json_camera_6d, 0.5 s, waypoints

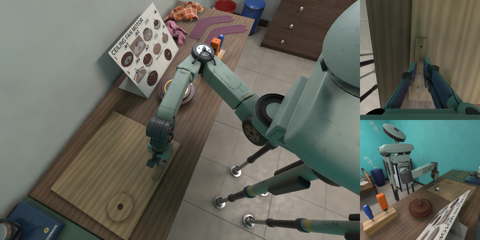R -81 177 772, -6 60 80, -91 -36 20, 16. Base. Camera 1602, -1 -47 -88
{"arm": {"position": [-0.081, 0.177, 0.772], "rotation": [-0.406, 0.715, -0.570, -0.912, -0.360, 0.198], "gripper": 0.016}, "base": [0.000, 0.000, 0.000]}

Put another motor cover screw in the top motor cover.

{"arm": {"position": [-0.081, 0.187, 0.788], "rotation": [-0.413, 0.706, -0.575, -0.908, -0.366, 0.204], "gripper": 0.016}, "base": [0.000, 0.000, 0.000]}
